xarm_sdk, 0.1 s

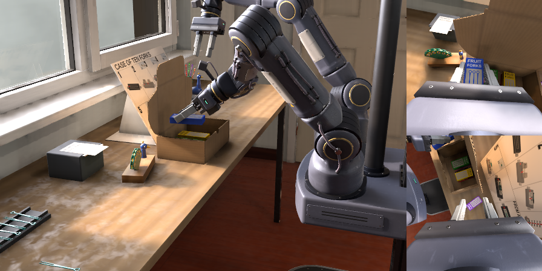R 565 -195 279, 7 41 -91, 98 -22 -2, 40. L 522 102 142, 81 12 -57, 15 -99 0, 42. Base. Camera -42 1397 553, 34 -89 -32, -94 -35 -1
right.set_servo_cartesian([565.1, -195.4, 279.2, -178.6, -24.4, 76.9])
right.set_gripper_position(309)
left.set_servo_cartesian([521.7, 101.8, 141.9, -179.9, -55.1, 8.4])
left.set_gripper_position(325)
base.move(0.0, 0.0, 0.0)

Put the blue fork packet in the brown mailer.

right.set_servo_cartesian([592.2, -173.5, 252.3, -179.8, -20.9, 85.7])
left.set_servo_cartesian([529.2, 54.1, 129.5, -179.8, -54.9, 2.8])
left.set_gripper_position(271)
base.move(0.1, -0.2, 0.0)
